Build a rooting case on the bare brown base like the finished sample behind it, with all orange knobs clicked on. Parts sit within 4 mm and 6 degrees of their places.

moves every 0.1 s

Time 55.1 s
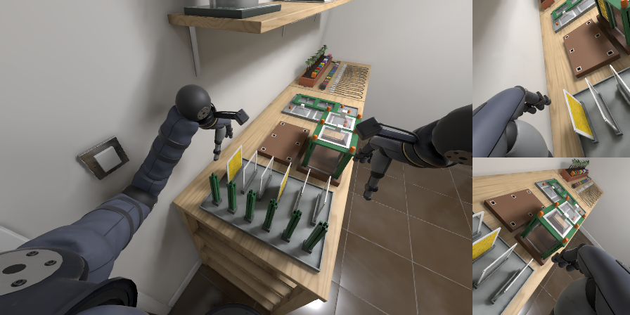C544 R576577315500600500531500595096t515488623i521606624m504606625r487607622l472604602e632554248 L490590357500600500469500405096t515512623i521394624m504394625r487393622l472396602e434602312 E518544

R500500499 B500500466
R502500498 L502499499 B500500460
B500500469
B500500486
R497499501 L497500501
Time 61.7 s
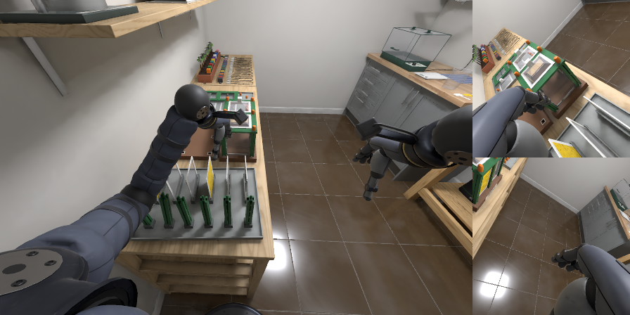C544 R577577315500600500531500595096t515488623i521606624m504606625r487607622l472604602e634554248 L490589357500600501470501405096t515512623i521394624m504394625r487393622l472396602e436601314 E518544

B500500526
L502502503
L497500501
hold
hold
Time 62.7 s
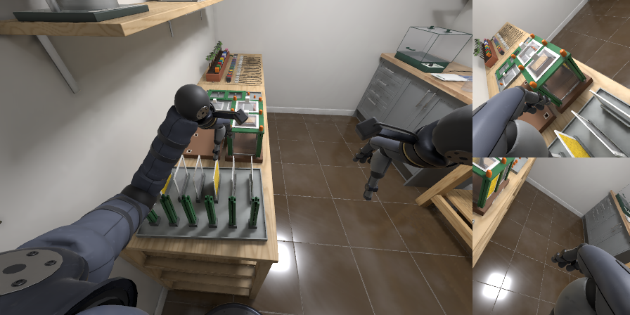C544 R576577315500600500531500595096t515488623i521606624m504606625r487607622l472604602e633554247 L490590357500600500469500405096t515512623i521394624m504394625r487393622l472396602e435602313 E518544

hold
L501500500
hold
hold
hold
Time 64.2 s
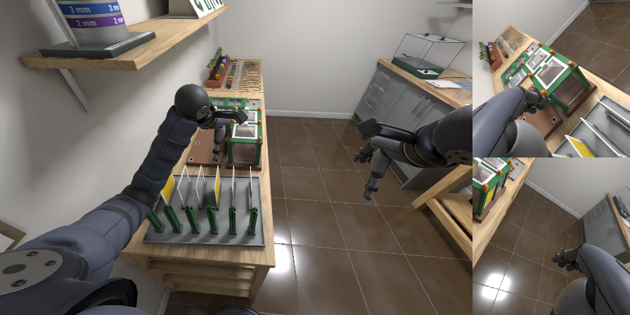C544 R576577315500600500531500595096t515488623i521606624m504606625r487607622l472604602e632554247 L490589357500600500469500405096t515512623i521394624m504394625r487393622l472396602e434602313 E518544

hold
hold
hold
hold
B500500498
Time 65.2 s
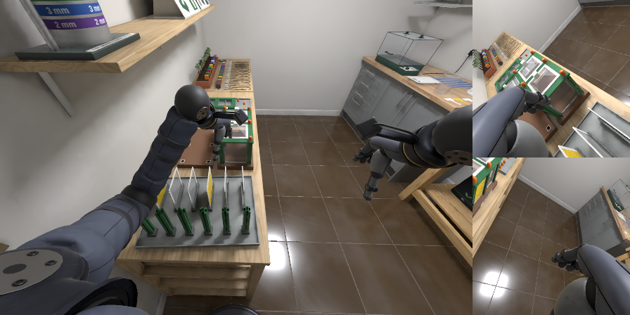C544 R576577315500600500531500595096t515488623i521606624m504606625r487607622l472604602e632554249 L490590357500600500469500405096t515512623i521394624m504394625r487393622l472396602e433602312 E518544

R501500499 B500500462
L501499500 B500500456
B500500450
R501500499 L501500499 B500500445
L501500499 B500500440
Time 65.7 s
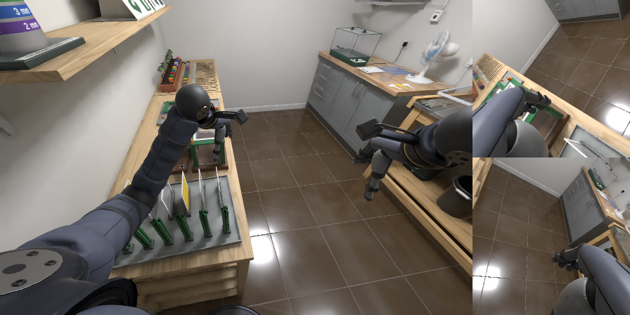C544 R577577314500600500531500595096t515488623i521606624m504606625r487607622l472604602e632554250 L490590357500600500469500405096t515512623i521394624m504394625r487393622l472396602e432602311 E518544

B500500436
B500500432
B500500428
B500500424
B500500422
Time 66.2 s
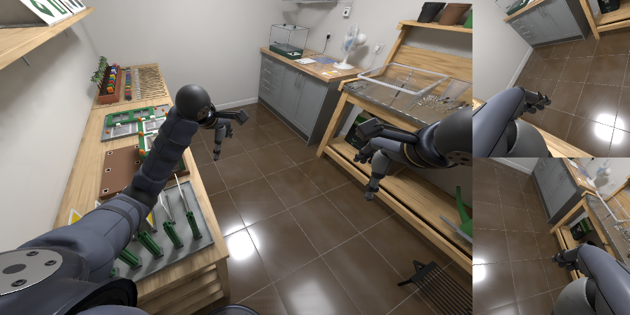C544 R577577314500600500531500595096t515488623i521606624m504606625r487607622l472604602e632554250 L490590357500600500469500405096t515512623i521394624m504394625r487393622l472396602e432602311 E518544

B500500420
L501500499 B500500418
B500500416
B500500415
B500500415
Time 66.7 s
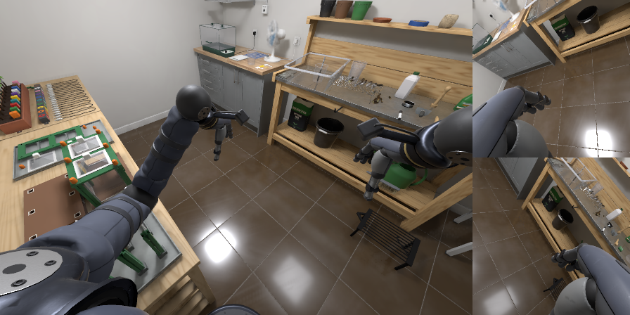C544 R577577314500600500531500595096t515488623i521606624m504606625r487607622l472604602e631554251 L491590357500600500469500405096t515512623i521394624m504394625r487393622l472396602e431602311 E518544

B500500415
R500499499 B500500416
B500500418
B500500420
L499499500 B500500422
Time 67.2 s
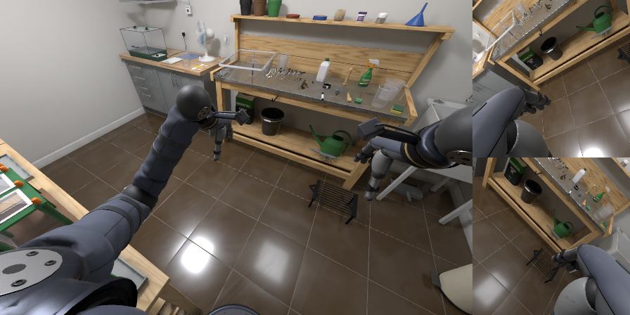C544 R577577314500600500531500595096t515488623i521606624m504606625r487607622l472604602e631554250 L491590357500600500469500405096t515512623i521394624m504394625r487393622l472396602e432602311 E518544

B500500425
B500500428
B500500432
R499500500 B500500436
B500500441
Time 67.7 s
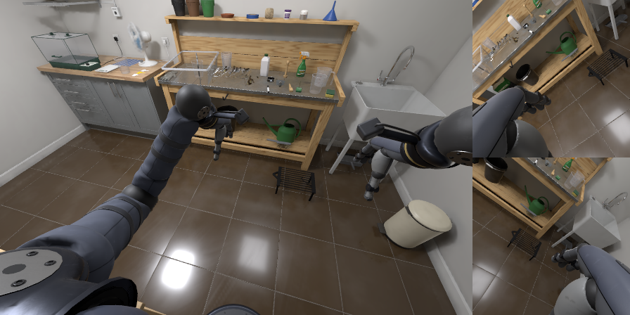C544 R577577314500600500531500595096t515488623i521606624m504606625r487607622l472604602e632554250 L490590357500600500469500405096t515512623i521394624m504394625r487393622l472396602e432602311 E518544

B500500446
L499500500 B500500451
B500500457
R499500500 B500500463
B500500469
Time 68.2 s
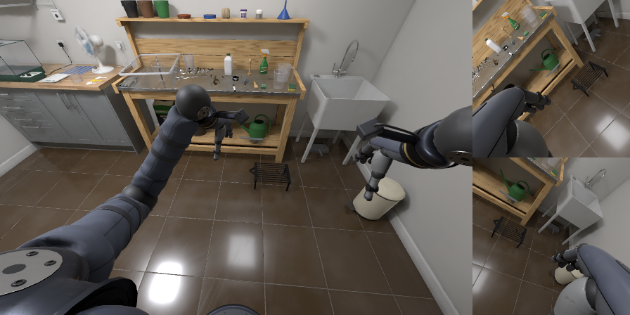C544 R576577315500600500531500595096t515488623i521606624m504606625r487607622l472604602e632554248 L490590357500600500469500405096t515512623i521394624m504394625r487393622l472396602e433602312 E518544

L498500500 B500500475
B500500482
B500500488
R498500501 L499500500
hold
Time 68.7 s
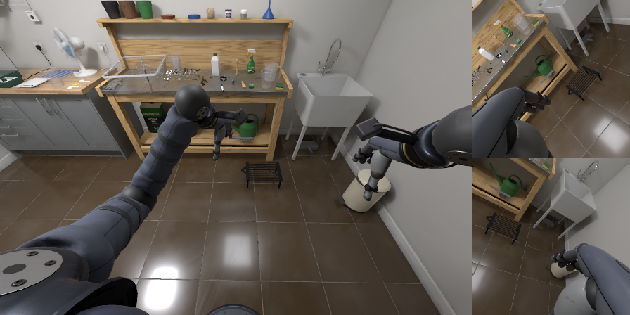C544 R576577315500600500531500595096t515488623i521606624m504606625r487607622l472604602e632554247 L490590357500600500469500405096t515512623i521394624m504394625r487393622l472396602e434602313 E518544

L499500500
R500499500
hold
hold
hold
L500499500
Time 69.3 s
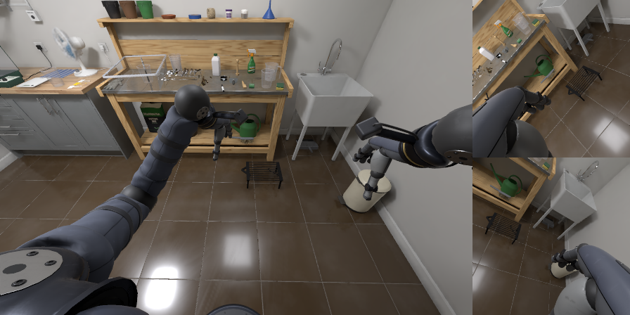C544 R576577315500600500531500595096t515488623i521606624m504606625r487607622l472604602e632554247 L490590357500600500469500405096t515512623i521394624m504394625r487393622l472396602e434602313 E518544

L499497501502501501500e496496502
L498493502504503502500e490491504
L497490503505504503500e484485507
L496487503506505504500e479480508
L494486504507506505500e474475508
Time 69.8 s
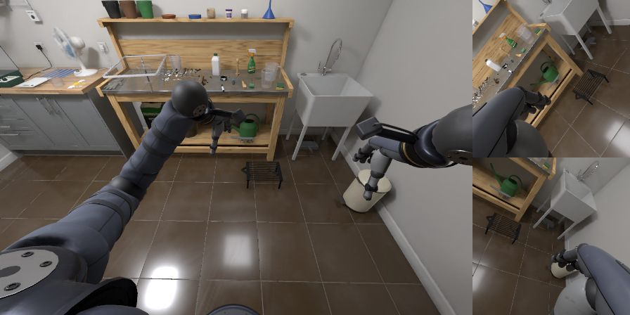C544 R576577315500600500531500595096t515488623i521606624m504606625r487607622l472604602e632554247 L488585359494599509463506407096t515512623i521394624m504394625r487393622l472396602e428595315 E518544

L491485504508506505500e469470506
L487486502507506506500e464466503
L483488501506506507500e461462499
L479491500504505506500e459460494
L474493498502504506500e456460488
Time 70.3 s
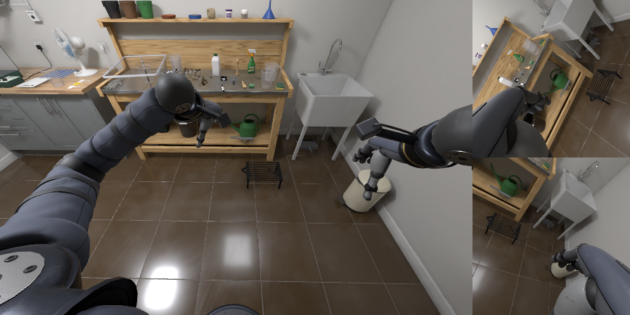C544 R576577315500600500531500595096t515488623i521606624m504606625r487607622l472604602e632554247 L479579360484596521452511413096t515512623i521394624m504394625r487393622l472396602e408576316 E518544

L470496496501502505500e457460482
L466499494499500503500e457462475
L463501491496498501500e460467470
L462503489495497499500e463471465
L463505487494496497500e466476462
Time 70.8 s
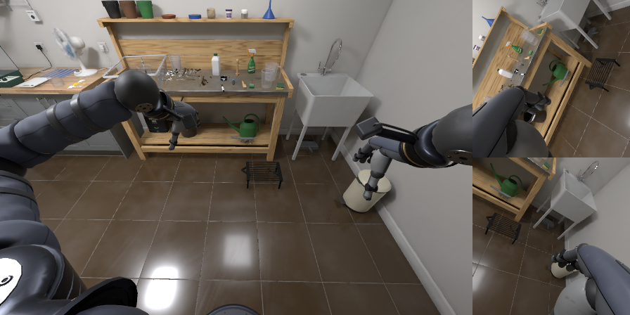C544 R576577315500600500531500595096t515488623i521606624m504606625r487607622l472604602e632554247 L460579355481597516454505412096t515512623i521394624m504394625r487393622l472396602e386557302 E518544

L465506485494494495500e470482461
L469506485494493493500e475488462
L473506485494493492500e479492462
L477506485494494492500e483495466
L483505487495495492500e487497470
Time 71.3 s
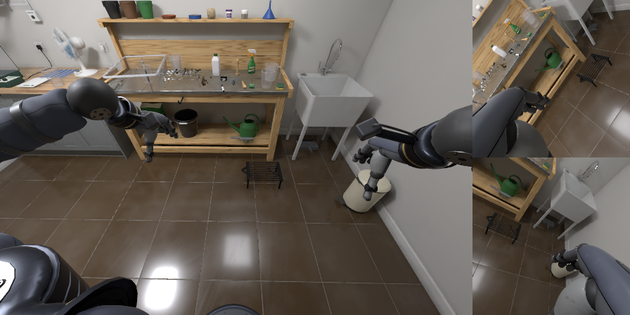C544 R576577315500600500531500595096t515488623i521606624m504606625r487607622l472604602e632554247 L445583347493600503465501406096t515512623i521394624m504394625r487393622l472396602e373550281 E518544

L488503489497496493500e490498477
Re499500500 L491502492498496495500e494501483
L495502495498497497500
L498501498
hold
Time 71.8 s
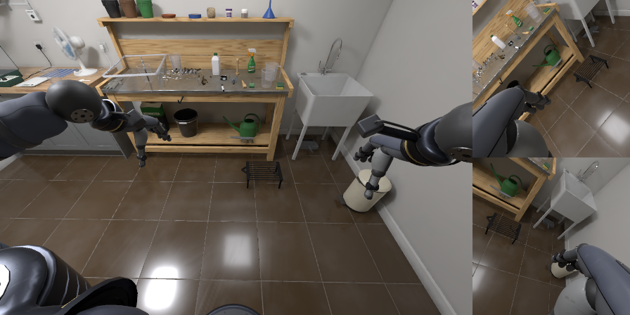C544 R576576315500600500531500595096t515488623i521606624m504606625r487607622l472604602e632553247 L442583343500600500469500405096t515512623i521394624m504394625r487393622l472396602e370549273 E518544

hold
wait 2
R499500500
R497501499500500502500
R494503498499500506500
R490505497498501510500
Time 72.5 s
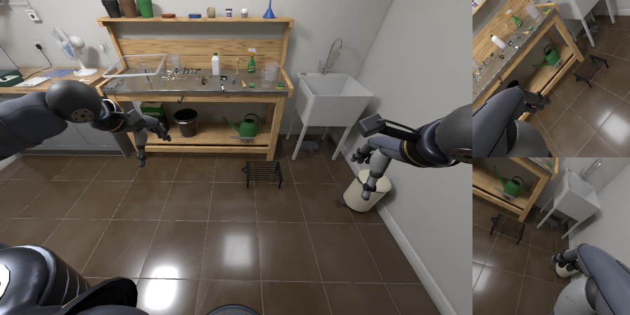C544 R574577314494600499531503595096t515488623i521606624m504606625r487607622l472604602e632554247 L442583343500600500469500405096t515512623i521394624m504394625r487393622l472396602e370549273 E518544

R486506496497501513500e502501495
R481506494497501516500
R477505492496502520500
R474504490494504524500e503508492
R472500489493505527500e504505489
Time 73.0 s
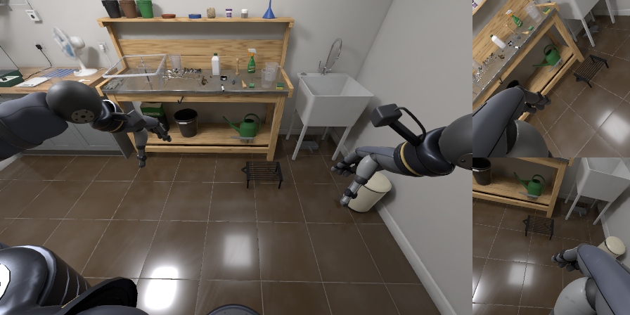C544 R561579310458590492531523592096t515488623i521606624m504606625r487607622l472604602e634556244 L442582343500600500469500405096t515512623i521394624m504394625r487393622l472396602e370549273 E518544

R469496488491506531500e504507488
R468491487489508534500e504507486
R469485487486511537500e504507485
R471477488483513540500e503507485
R474471490480514542500e504508483
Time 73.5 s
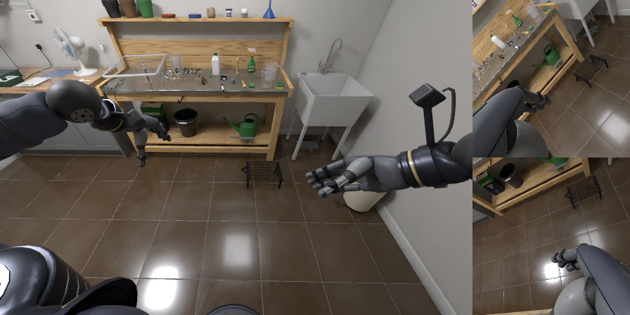C544 R542569303409540488518563576096t515488623i521606624m504606625r487607622l472604602e636560236 L442582343500600500469500405096t515512623i521394624m504394625r487393622l472396602e370549273 E518544

R481464495477516544500e503507483
R489459500474517546500e504507480
R499457506471518547500e503507481
R510457512468520548500e503506479
R522460518465520550500e503505477
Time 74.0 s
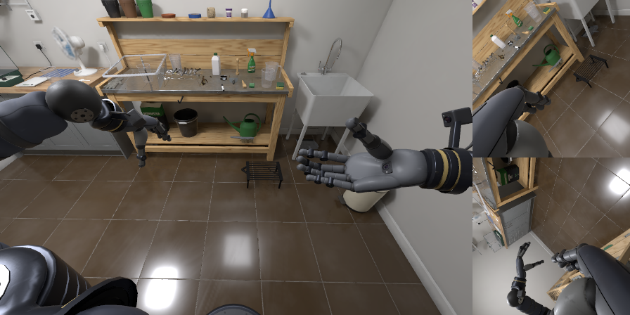C544 R541543307413458524467588534096t515488623i521606624m504606625r487607622l472604602e637564226 L442582343500600500469500405096t515512623i521394624m504394625r487393622l472396602e370549273 E518544

R533466523463520551500
R544474528462521552500
R554483530461521554500
R561495529461522555500
R565509525461522555500
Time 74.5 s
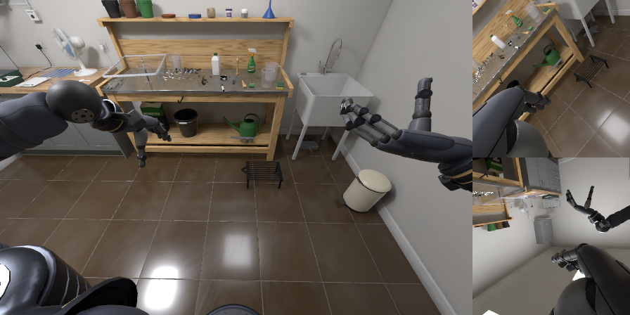C544 R568533323484445582410542510096t515488623i521606624m504606625r487607622l472604602e638564215 L442583343500600500469500405096t515512623i521394624m504394625r487393622l472396602e370549273 E518544

R565523518462522555500
R563535511464524555500
R558545503466525553500
R552552493467526551500
R544556484468527549500
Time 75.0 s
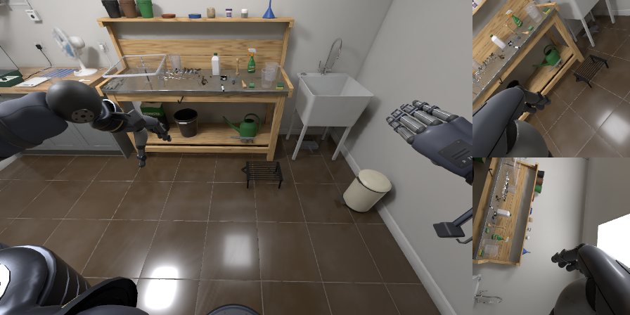C544 R605560327545536582428461557096t515488623i521606624m504606625r487607622l472604602e638561204 L442583343500600500469500405096t515512623i521394624m504394625r487393622l472396602e370549273 E518544

R536554476471528544500
R528541471476525536500
R522525470481521528500
R518515471483519523500
R513511471485518521500
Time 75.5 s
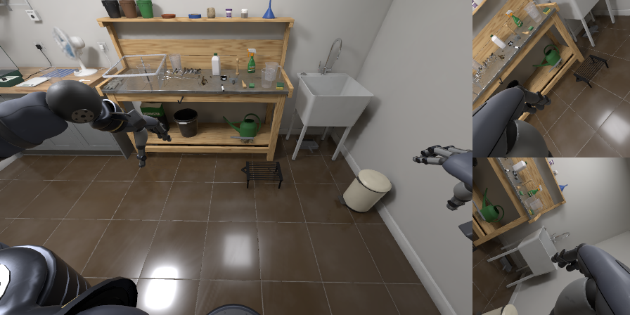C544 R618579310534586538485465592096t515488623i521606624m504606625r487607622l472604602e637553195 L442583343500600500469500405096t515512623i521394624m504394625r487393622l472396602e370549273 E518544

R509509471486516519500
R505507473487515517500
R503506474488514515500
R501505476490512513500
R500503479491510512500e496489491
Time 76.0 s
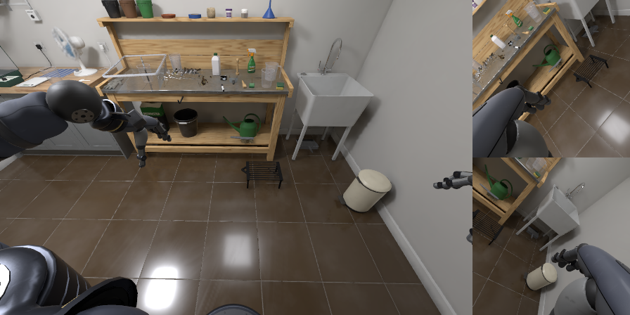C544 R619583294513598512518486597096t515488623i521606624m504606625r487607622l472604602e635546189 L442583343500600500469500405096t515512623i521394624m504394625r487393622l472396602e370549273 E518544

R498502482492509510500e497489493
R498501485493508508500
R498500488495506506500
R498500491496504505500
R499500494497502503500
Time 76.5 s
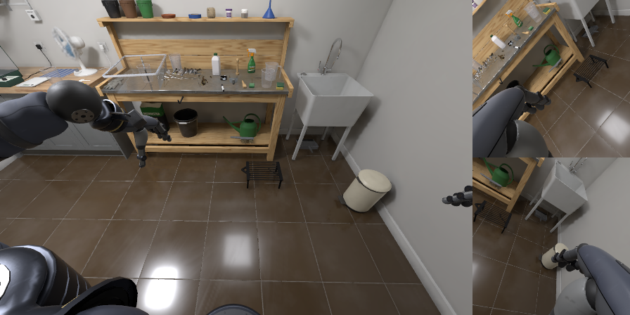C544 R618584287501600501530498595096t515488623i521606624m504606625r487607622l472604602e634542186 L442583343500600500469500405096t515512623i521394624m504394625r487393622l472396602e370549273 E518544

R500500497
hold
hold
hold
B502500502
B505500505
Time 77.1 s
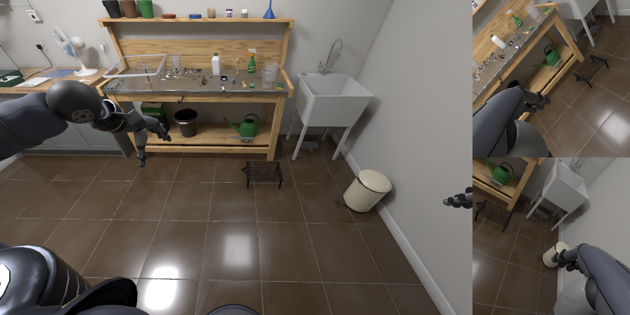C544 R618584286500600500530500595096t515488623i521606624m504606625r487607622l472604602e633542186 L442583343500600500469500405096t515512623i521394624m504394625r487393622l472396602e370549273 E518544

B509500510
B513500514
B516500519
B520500522
B524501526
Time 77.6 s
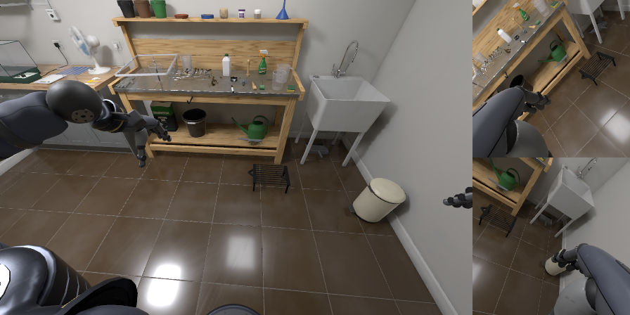C544 R618584286500600500530500595096t515488623i521606624m504606625r487607622l472604602e633542183 L442583343500600500469500405096t515512623i521394624m504394625r487393622l472396602e371549273 E518544

R500500501 B527501530
B530501533
L499500501 B534501536
B537501540
R499500502 B540502544
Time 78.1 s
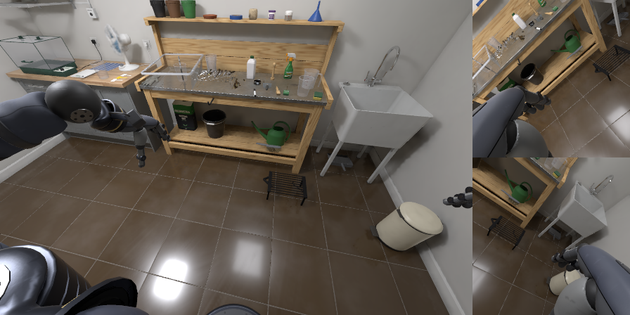C544 R618584287500600500530500595096t515488623i521606624m504606625r487607622l472604602e632542182 L442582343500600500469500405096t515512623i521394624m504394625r487393622l472396602e370549273 E518544

B543502548
L499501501 B546502550
B549502552
B552503557
B555503560
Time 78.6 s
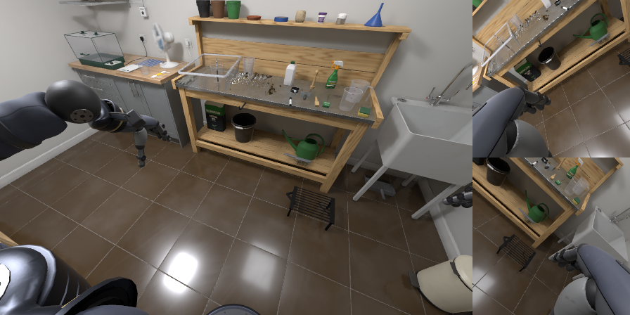C544 R618584287500600500530500595096t515488623i521606624m504606625r487607622l472604602e632542180 L441582343500600500469500405096t515512623i521394624m504394625r487393622l472396602e370549273 E518544

B557503561
B560504564
B562504568
B564504568
B565505570
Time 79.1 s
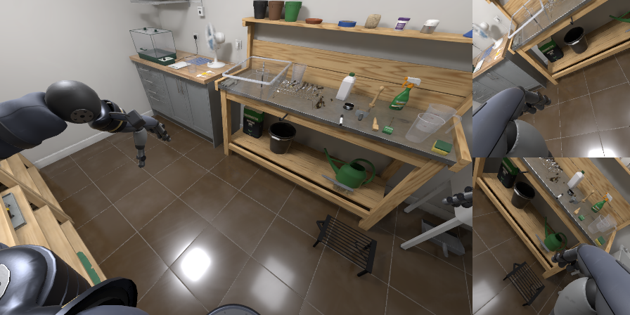C544 R618584287500600500530500595096t515488623i521606624m504606625r487607622l472604602e631542179 L441583343500600500469500405096t515512623i521394624m504394625r487393622l472396602e370549273 E518544

B567505574
B569505574
B571505574
B572506577
B572506578
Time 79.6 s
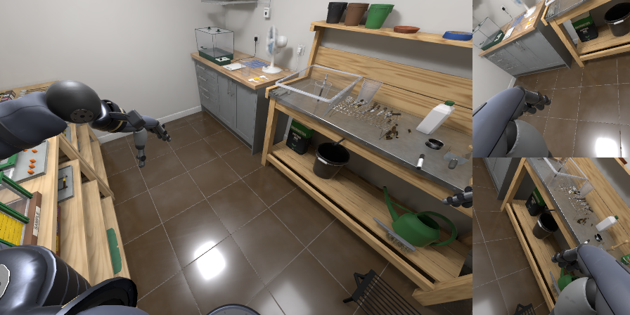C544 R618584287500600500530500595096t515488623i521606624m504606625r487607622l472604602e631542178 L441583343500600500469500405096t515512623i521394624m504394625r487393622l472396602e370549273 E518544

B573506578
B574506579
R498499501 B575506580
L498500500 B576506581
B576507581
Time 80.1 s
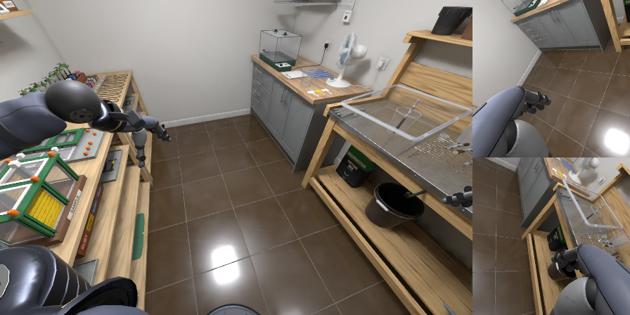C544 R618584287500600500530500595096t515488623i521606624m504606625r487607622l472604602e631543178 L441582343500600500470500405096t515512623i521394624m504394625r487393622l472396602e370549273 E518544

B575507581
R498499500500500500500 B575506579
B575506578
R498499499 B574507580
B573507579
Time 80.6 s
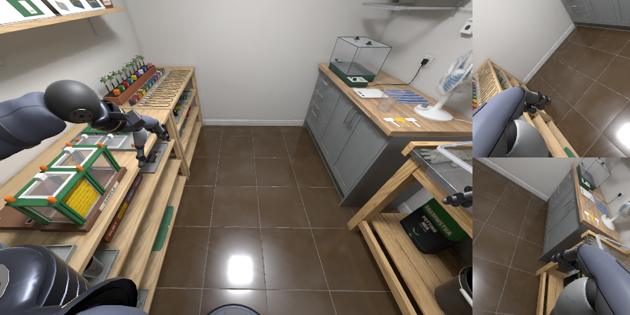C544 R617584287500600500530500595096t515488623i521606624m504606625r487607622l472604602e631542178 L441582343500600500470500405096t515512623i521394624m504394625r487393622l472396602e370549273 E518544

B573506575
L498501500 B572506572
B570505572
B569505570
B567505569
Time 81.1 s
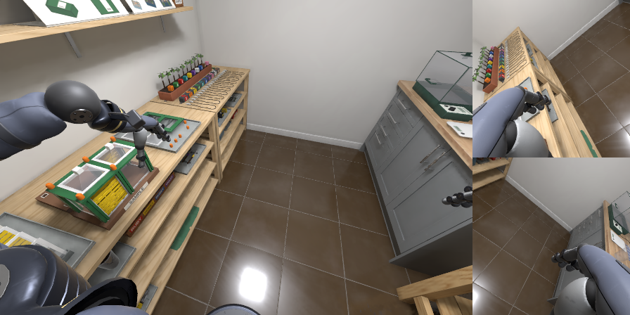C544 R618584287500600500530500595096t515488623i521606624m504606625r487607622l472604602e631542179 L441583343500600500469500405096t515512623i521394624m504394625r487393622l472396602e370549272 E518544

B565505568
B564504564
B562504561
B559503560
B557503558
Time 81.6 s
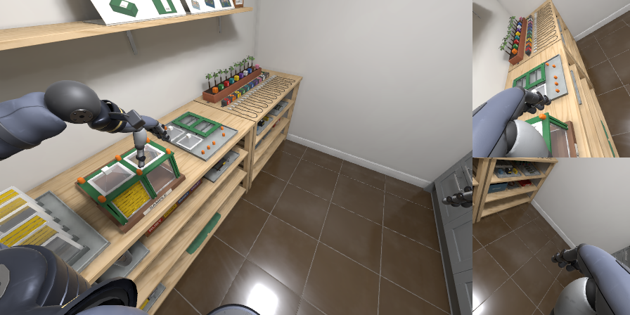C544 R618584287500600500530500595096t515488623i521606624m504606625r487607622l472604602e632542180 L441583343500600500469500405096t515512623i521394624m504394625r487393622l472396602e370549271 E518544

R499499498 B555503556
L499500500 B552503554
L499500500 B549502550
B547502546
B544502544
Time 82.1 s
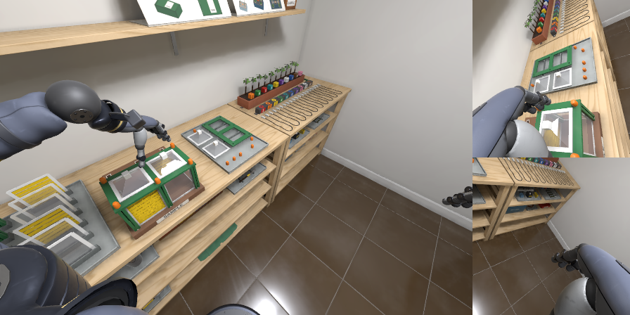C544 R618584287500600500530500595096t515488623i521606624m504606625r487607622l472604602e632542181 L441583343500600500469500405096t515512623i521394624m504394625r487393622l472396602e370549272 E518544

B541501542
B537501538
L500499499 B534501535
B531501532
B528501527
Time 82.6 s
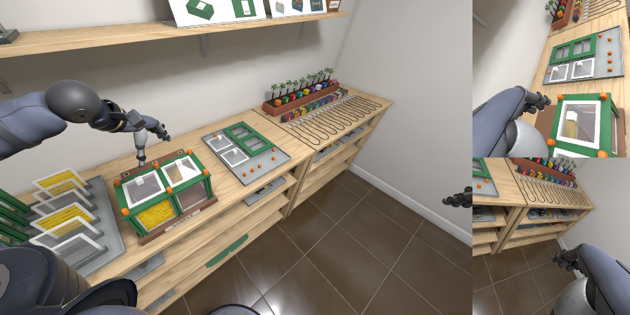C544 R618584287500600500530500595096t515488623i521606624m504606625r487607622l472604602e634542186 L442583343500600500469500405096t515512623i521394624m504394625r487393622l472396602e370549272 E518544

R500500499 B525500524
L500500499 B521500520
B517500518
R500499497 L501500499 B514500515
R500499497 B510500512
